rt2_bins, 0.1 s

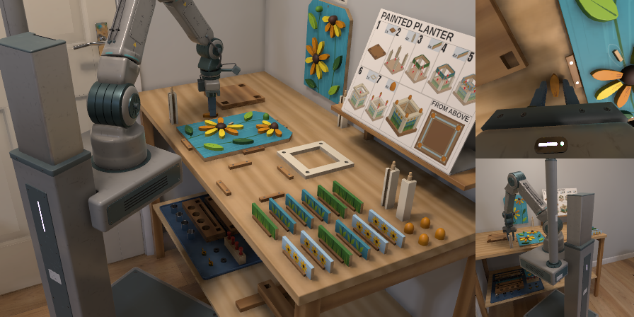R 530 48 24, 1 0 -100, -71 -70 -1, 32. Base. Camera -777 -992 739, 72 51 -48, 58 -82 -1

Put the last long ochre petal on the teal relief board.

0 128 128 126 128 128 128 182 128 128 128
